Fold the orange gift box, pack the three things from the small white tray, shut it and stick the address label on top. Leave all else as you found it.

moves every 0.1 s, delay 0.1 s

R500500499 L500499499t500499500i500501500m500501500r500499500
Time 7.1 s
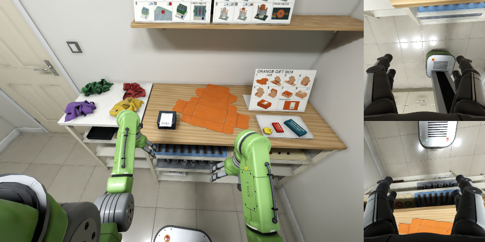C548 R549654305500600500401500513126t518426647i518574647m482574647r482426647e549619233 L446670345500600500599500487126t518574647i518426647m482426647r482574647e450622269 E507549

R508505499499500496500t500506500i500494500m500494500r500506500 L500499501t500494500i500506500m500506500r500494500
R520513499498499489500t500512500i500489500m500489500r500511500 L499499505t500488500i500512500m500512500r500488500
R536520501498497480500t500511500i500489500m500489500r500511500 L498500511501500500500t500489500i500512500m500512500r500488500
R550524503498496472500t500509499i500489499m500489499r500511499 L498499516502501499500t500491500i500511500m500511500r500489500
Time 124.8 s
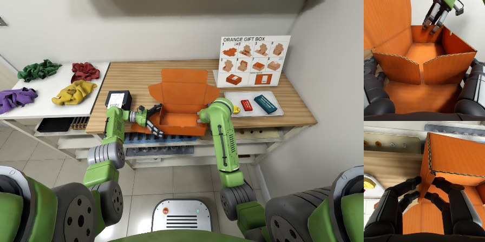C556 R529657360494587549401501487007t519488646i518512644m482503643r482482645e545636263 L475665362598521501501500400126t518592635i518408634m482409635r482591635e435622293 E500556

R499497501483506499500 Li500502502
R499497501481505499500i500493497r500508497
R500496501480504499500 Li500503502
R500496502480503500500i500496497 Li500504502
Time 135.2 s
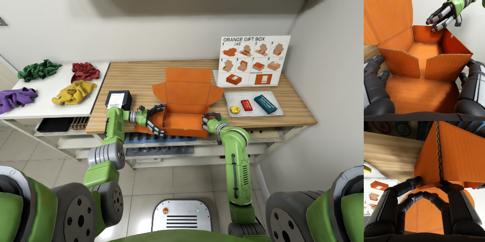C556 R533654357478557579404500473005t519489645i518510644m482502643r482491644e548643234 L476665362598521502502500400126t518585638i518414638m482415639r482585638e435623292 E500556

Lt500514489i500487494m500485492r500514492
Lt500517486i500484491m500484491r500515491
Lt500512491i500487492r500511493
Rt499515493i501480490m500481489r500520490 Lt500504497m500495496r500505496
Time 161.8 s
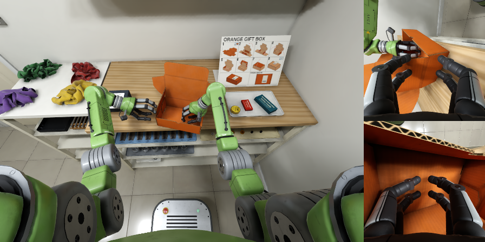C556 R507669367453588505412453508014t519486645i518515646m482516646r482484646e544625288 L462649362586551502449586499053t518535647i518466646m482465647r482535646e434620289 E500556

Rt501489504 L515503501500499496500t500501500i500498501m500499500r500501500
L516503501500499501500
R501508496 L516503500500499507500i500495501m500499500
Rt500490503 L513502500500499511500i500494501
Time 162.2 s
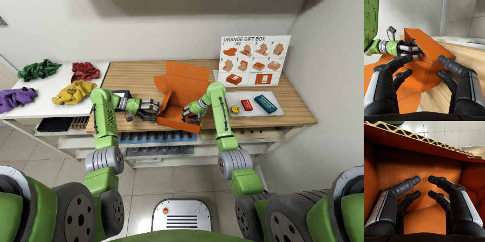C556 R507668367453588505412453508014t519485646i518515646m482516646r482484647e544625288 L468651362586552502448586499051t518535647i518469646m482464647r482535646e437622288 E500556

L509501500499499513500i500493502
L507501500499500514500i500492502m500501500
L507501500499500515500i500490502
L507501501499499515500i500490501
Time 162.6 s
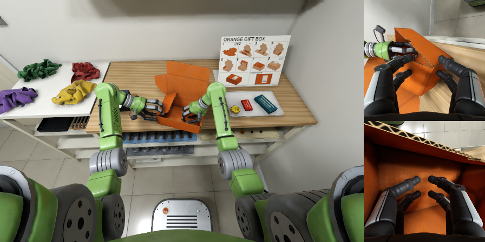C556 R507668367453588505412453508014t518485646i518515646m482516646r482484647e544625288 L470652362574567501433574499051t518536647i518469647m482464647r482536646e440621287 E500556

L507501501499499515500t500498500i500495501m500503500r500497500
Rr500495501 L507503500499499515500t500496500i500503500m500505500r500495500
Rr500494501 L507504500500500516500t500491499i500514497m500513498r500487498
L506505500499500517500t500495499i500509498m500508499r500491499
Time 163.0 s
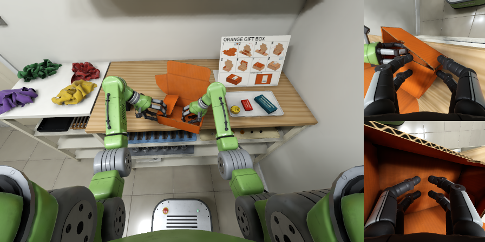C556 R507668367453588505412453508014t518485646i518515646m482516646r482484647e544625288 L471653363558581502419558499044t518531646i518471646m482467646r482535646e444620287 E500556

L506506500499499517500t500499500i500499500m500502500r500501500
L505506500499499516500t500500501i500499501m500501500r500498500
Rt501489504 L504507499499500516500t500501501i500493502m500499501r500495501
L504511499499500516500i500491503
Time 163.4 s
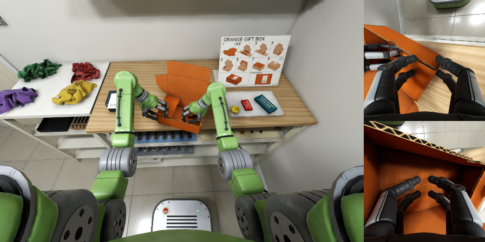C556 R507668367453588504412453508014t518485646i518515646m482516646r482484647e544625289 L472654363538592502408538498036t518529647i518477644m482471646r482533646e449618289 E500556

L504514499498500517500t500497500i500495503m500501501r500499500
L503518498498499517500t500495499i500501503m500505500r500494499
L502521498498499517500t500487496i500514499m500518495r500482495
L500523497499500516500t500478491i500527493m500532487r500466487
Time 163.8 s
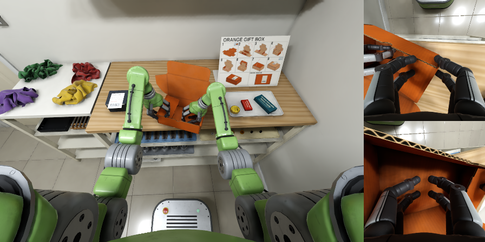C555 R506668367453588505412452507014t518485646i518515646m482516646r482483647e544625290 L472654365519598501402519498030t518524646i518477640m482474646r482532647e453616292 E500556

L498524497499500515500t500470485i500540484m500545475r500451475
Rr500496501 L496524497499500514500t500477488i500541485m500535479r500448473
L496524497499500512500t500484493i500539486m500522489r500446470
Rr500496502 L500520497499501507500t500485494i500528493m500505503r500452472
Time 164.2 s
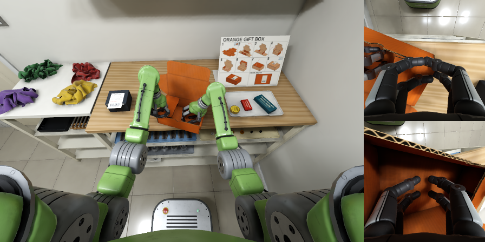C555 R507668367453588505412453508015t518485646i518515646m482516646r482483647e544625290 L471655365503600501400503496000t518504638i518494632m482517625r482522645e457616293 E500556

Rt501490503r500497502 L499520497i500528492m500499507
Lt500484492m500498505
L498521497t500488494i500524495m500496504r500458476
Rr500497501 L497521497t500494497i500518500m500491506r500466483
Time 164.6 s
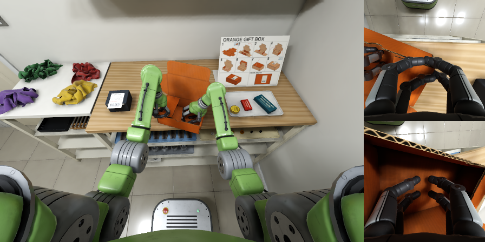C555 R507668367453588505412453508014t519485646i518515646m482516646r482483647e544625290 L471655365502600500400502497000t518504640i518493633m482516630r482522646e457615293 E500556

Lt500499500i500510504m500484509r500475489
Rr500497501 Lt500499500i500509505m500485509
Lt500488493i500520496m500498501r500463478
Rr500498501 Lt500480488i500526488m500507497r500456471
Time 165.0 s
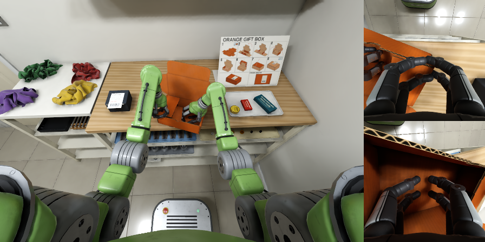C555 R507668367453588505412453508014t519485646i518515646m482516646r482483647e544625290 L470655365501600501400501497000t518509643i518499636m482512629r482518645e457616293 E500556

R500501502500500500500 L500501503499500500500t500478486i500524486m500506499r500458473
Li500524485m500504502r500461475
Rt501492502r500499500 Lt500471482i500533479m500512497r500455470
Rr500502499 Li500532478r500456471
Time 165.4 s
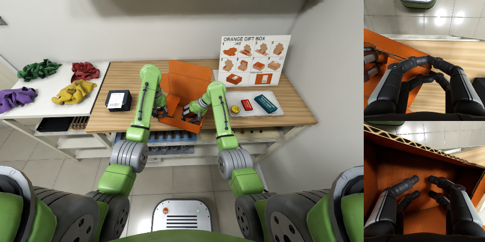C556 R507667367453588504412453508017t520482647i518515646m482516646r482482648e544624288 L470655364501600500400501497000t518508644i518500639m482513628r482514644e457615291 E500556

R500504497t499494501 L502501496t500472482
R500505497t499495501 L502503496t500508501i500480507m500473516r500502502
R499509496t499496501 L502512494t500509501i500475508m500472516
R499514495t500497501 L502520491499500501500t500501501i500485507m500476517
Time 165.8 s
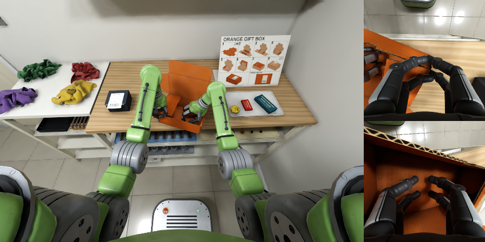C556 R507668367453588505412453508017t519482646i518515646m482516646r482484647e544625288 L470655364501600502400501497000t518513645i518496642m482511631r482516647e457616291 E500556

R499514495t500497502 L502521491t500499502i500492505m500480516
Rt500496502i500497499m500497499r500503499 L501522493497500501500t500498501i500496503
Rt500504499i500487495m500487495r500512495 Lt500497500i500498502m500481516
Rt500510496i500478490m500478490r500519491 L498522494t500495499i500498502m500481516
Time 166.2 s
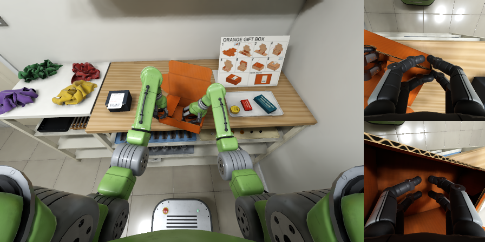C555 R507670367453588505412453508007t518489644i518512645m482512645r482489645e543626289 L470655365500600504400500498002t518512647i518494644m482513630r482519647e457617291 E500556

Ri500482492m500482492 L496522494496500502500i500498502m500481516r500498499
Rt500491505i500510504m500510504r500490504 Lt500496500i500499502m500481516
Lt500496500i500500502
L496523494496499500500i500501501m500482515r500498499
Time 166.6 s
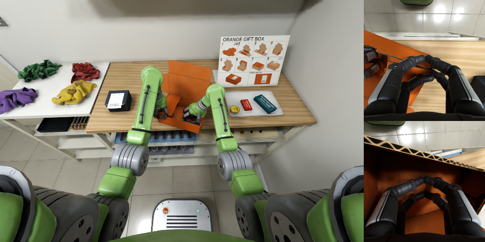C555 R506670366453588505412453508002t518492643i518511645m482511645r482492644e543626288 L469655365499600504400499498000t518508647i518494645m482514631r482520647e457617291 E500556

Rt500490504r500491503 L494522494496499493500t500498499i500498501m500478515r500497499
Rt500488504r500490503 L493521494496499486500t500495497i500503498m500481514r500491497
Rt500487505r500489504 L493520494496499482500
Rt500486505i500501500r500488504 L493519493496500482500t500496498i500504498
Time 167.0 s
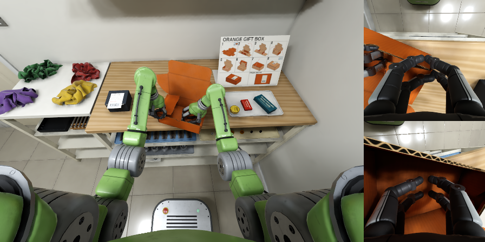C555 R506670366453588505412452508009t518490644i518515646m482516647r482490644e543626288 L469655364515599505401515498000t518506646i518493646m482514630r482519647e453618289 E500556

Rt500485506r500487504 L495520493495500488500
Rt500484506r500487504 L498519495495500496500i500504499
Rt500484506r500487504 L502519495495500506500r500493498
Rt500484505r500488504 L504518495495500513500
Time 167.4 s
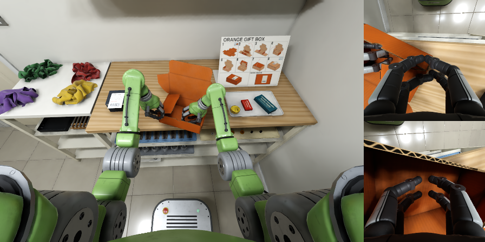C555 R507669367453588505412453508012t518488645i518516646m482516647r482486646e544626289 L469655364522598504402522498000t518506646i518493646m482513632r482518647e452618289 E500556

Rt500484505r500488504 L504519496495500517500
Rt500483505r500488504 L504519496495500517500
Rt500483505r500487504 L503519495496500511500i500503499m500482514
Rt500482505 L502518496496500505500
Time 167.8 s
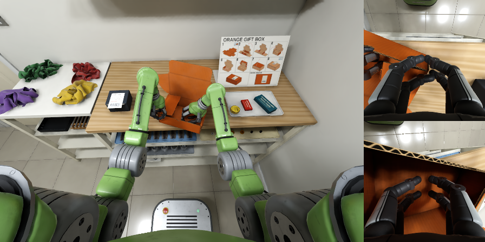C555 R506669367453588505412452507013t519487646i518516646m482516647r482485646e544626289 L469656364501600504400501497000t518506646i518493646m482515630r482519647e456617290 E500556

hold
Rt500481505
Rr500487503 L500518496496500499500t500497499
Rt500481505 L499517496496500494500
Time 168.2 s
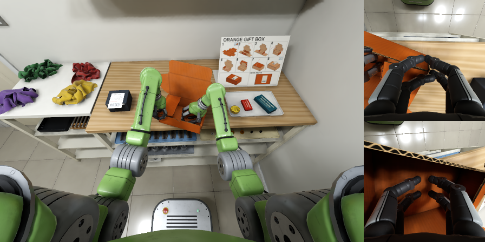C555 R506669367453588505412452508014t519486646i518516646m482516647r482485647e544626289 L469656364501600504400501497000t518506646i518493646m482516630r482519647e457617290 E500556

Rr500487503 L498517496496500488500
L498517496496501484500
Rt500480505r500486503 L497517496496501484500
L498517496496500484500
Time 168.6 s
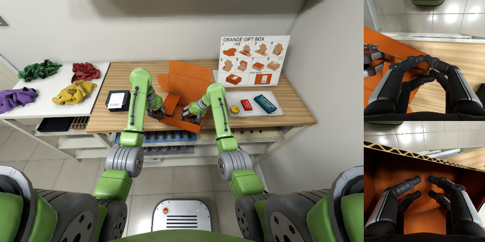C555 R506669367452588505412452508014t519486646i518516646m482516647r482485647e544626289 L469656364520598504402521498000t518506647i518493646m482514631r482519647e452618289 E500556

Rt500480504 L498517496497500485500
L500518496497500490500
hold
L503517496m500485512
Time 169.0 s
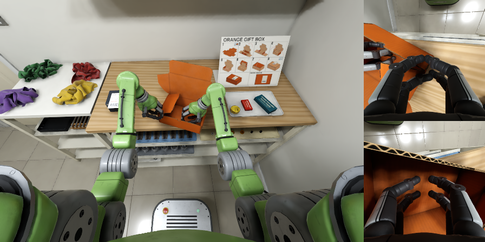C555 R506668367453588505412452508015t519484646i518516646m482516647r482483647e544626289 L468656364535594505406535498000t518506647i518493646m482511633r482518647e449619288 E500556

Rt499482504 L504516496496501502500
Rt499483504 L505516496495501507500e506505501
Rr500489503 L507515496495501513500e511503502
L507516496496501516500e514502502
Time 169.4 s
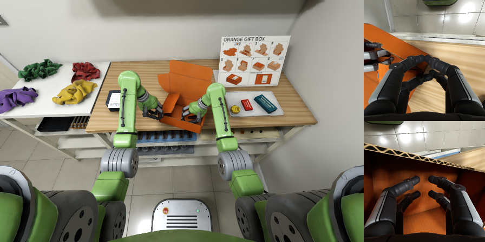C555 R507668367453588505412453508015t519484646i518516646m482516647r482483646e544626289 L468655364524597504403524497000t518506647i518493646m482513633r482519648e451618289 E500556

Rt499484505 L507516496496501517500e514501501
L507517496496500517500t500497498e515502502
L507517497495500516500e514503503
Rt499484505r500489504 L505517496496501510500
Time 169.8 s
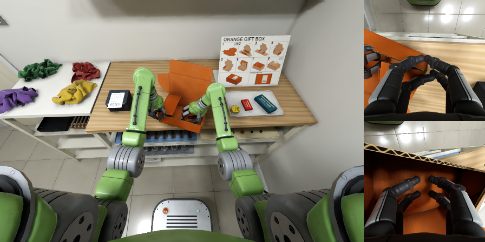C555 R506668367453588505412453508015t518485646i518516646m482516647r482483646e544625289 L469655364504600504400504496000t518506646i518493646m482516632r482521648e456617290 E500556

L504517496496501504500
Rt499484505r500489504
hold
L503516497496501499500t500498499i500502498
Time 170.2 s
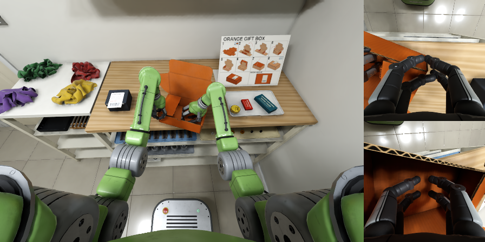C555 R506667367453588505412453508015t518485646i518516646m482516647r482484647e544625289 L469655364501600504400501497000t518506646i518493646m482517631r482521648e457617290 E500556

Rt499484504r500489503 L502516497496501493500
L501516496497501485500i500502499
L499516496497501481500
Rt499484504 L499516496497501481500
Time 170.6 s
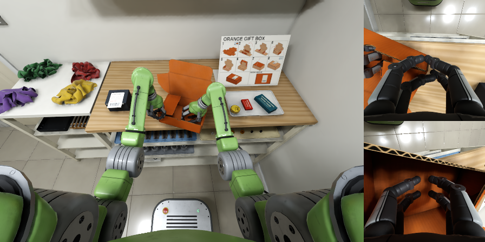C555 R506668367453588505412453508014t518486646i518516646m482516647r482484647e544625289 L468655364522597504403522498000t518506646i518493646m482515632r482520648e452618289 E500556

L499516496497501480500t500497499i500503499
Rt499485504 L500516497497501481500
L501516497496501488500
hold
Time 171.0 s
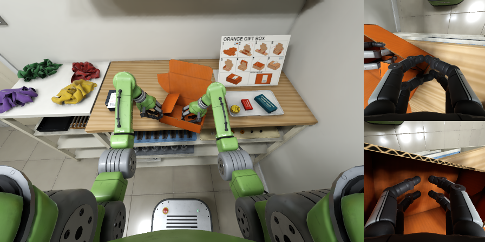C555 R507667367453588505412453508014t518485646i518516646m482516647r482484647e544625289 L468655364542591504409542498000t518506646i518493646m482511635r482519648e447619288 E500556

hold
hold
hold
L505514496497501502500
L506514496497501507500
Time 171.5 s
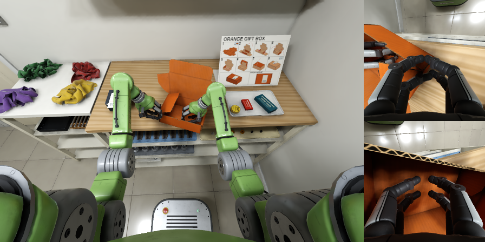C555 R507668367453588505412453508014t518485646i518516646m482516647r482484647e544625289 L468655364543590504410543498000t518506646i518493646m482511635r482519648e447619288 E500556

L507514497496501512500
L508515497496500515500
L508515497496500516500
L508515497496501516500
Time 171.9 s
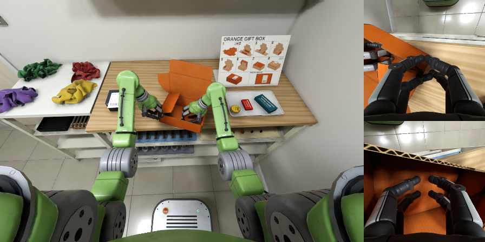C555 R507668367453588506412453508015t518485646i518516646m482516647r482484647e544625289 L468655364528596504404528497000t518506646i518493646m482512635r482520648e451618289 E500556

Rt499486504 L508516497496501516500
L508516497496501516500
L507517497495501515500
L506516497496501510500
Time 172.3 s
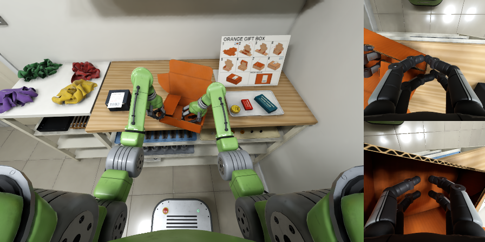C555 R507668367453588506412453508015t518485646i518516646m482516647r482484647e544625289 L469655364504600504400504497000t518506646i518493646m482516632r482522648e456616290 E500556

hold
Rr500489503
hold
L504514497
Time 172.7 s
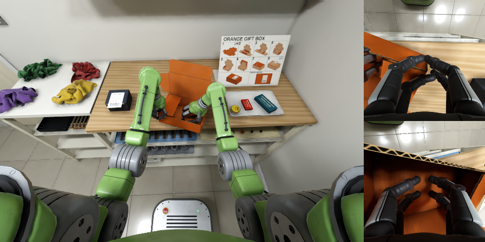C555 R507668367453588505412453508015t518485646i518516646m482516647r482484647e544625289 L469655364500600504400501497000t518506646i518493646m482517632r482522648e457616290 E500556

Rt499486503 L504503497
Re500504498 L502491497e500484501
Rr500489503 L491489500e497483503
Re500503497 L480493503e492485503
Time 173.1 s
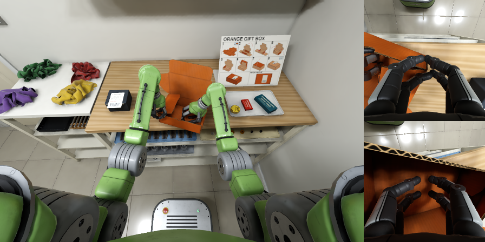C556 R506669366453588505412453508014t518486645i518516646m482516647r482485646e544627288 L466653363500600501400500497000t518506646i518493646m482501643r482515646e456613290 E500556

Re500505498 L475496500e490490498
Rt500486505 L475497493m500498501
Rr500487504 L477497485
Rt500485505 L482495482
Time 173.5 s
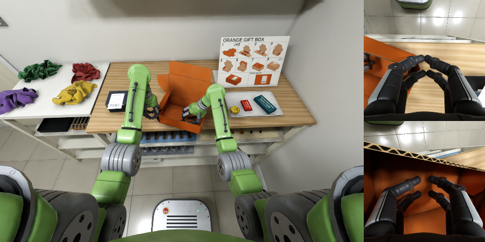C556 R506670366453588505412453508014t518486645i518516646m482516647r482485646e544628288 L457652360500600501400500497000t518506646i518493646m482497645r482512645e452612286 E500556

L496493485
Rr500487504 L509490491
Rr500487504 L517489494
L517490496
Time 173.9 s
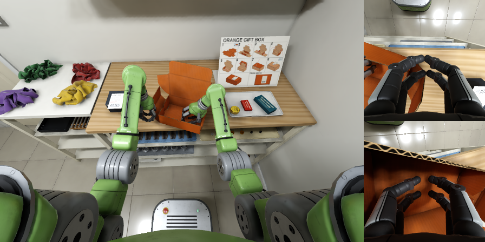C556 R506670367453588505412453508014t518486645i518516646m482516647r482485646e544628288 L458648355500600501400500497000t518506646i518493646m482497645r482512645e452610282 E500556

Rr500486504 L510494498
Rt500485505 L504498499499500500500
hold
hold
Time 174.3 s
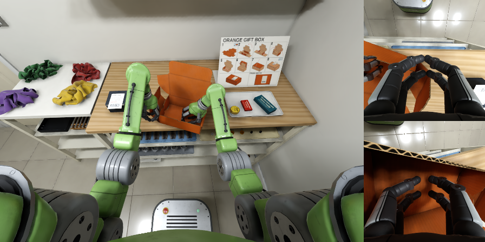C556 R506669367453588505412453508014t519485646i518516646m482516647r482485646e544628288 L461646354500600500400500497000t518506646i518493646m482497645r482512645e453608282 E500556

Rr500486504
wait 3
Rt499486505
Rr500486504
L500501500
Rr500485504
L506501506500503499500
L518501517499510497500
L527501524499515496500
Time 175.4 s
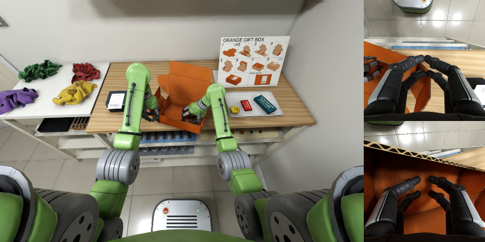C555 R506669367453588505412453508014t518485646i518516646m482516647r482484647e544627289 L463646356501600500400501501000t518506646i518493646m482497645r482512645e454607285 E500556

L530502526499516495500
Rr500485503 L530502526500516495500
L530501526500517495500
R501511498e500505497 L524507520500513496500e508494519
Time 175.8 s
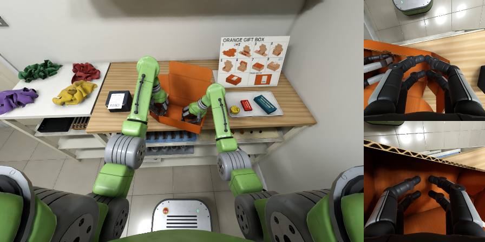C556 R506669366453588505412453508014t518486646i518516646m482516647r482484647e544627288 L475647366507600497403508524000t518506646i518493646m482497645r482512645e458605297 E500556

R501510498 L512517510
R501508498 L503524502501502499500
R501506498 L500526499
R501506498t499486504 L499521496
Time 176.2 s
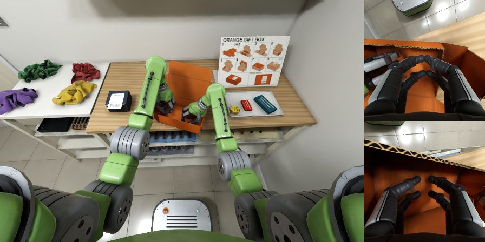C556 R506669366453588505412453508015t518485647i518516646m482516647r482483647e544627288 L480654370510599496406511532000t518506646i518493646m482497645r482512645e459608298 E500556

Rt499487503 L498510491501499500500
Rr500488503 L498502487501496500500
L499500486500491500500
Rt499489503r500489503 L500501486499488500500t500492496i500510495m500507496r500493497
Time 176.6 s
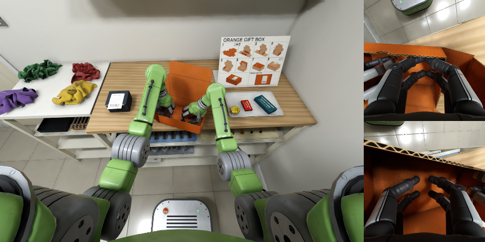C556 R506669366453588505412452508016t518484647i518516646m482516647r482482647e544627287 L479658366510599498405510529000t518506646i518493646m482497645r482511645e458611293 E500556

Rr500490502 L502501486499487500500t501482491i500524487m500520488r500480490
Rt499490502 L503501485500487500500t501473483i500535475m500532476r500467479
Rr500491502 L503501485500487500500t501468477i500541467m500537469r500462472
Rt499491502 L504501486499487500500t501467477i500542466m500537468r500461471
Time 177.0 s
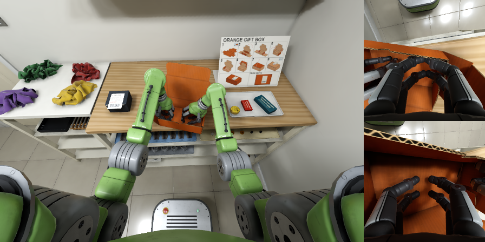C556 R506669366453588504412453508017t518483646i518516646m482516647r482482647e544627287 L479658360510599500401510511000t518505646i518495644m482499643r482509644e458612286 E500556

Rr500491503 L505501487499487500500
R501508499r500492503 L504500491499490500500t501468477
R501512499t499492503 L502500499500495500500
R501513499t500493503 L501500504500498500500
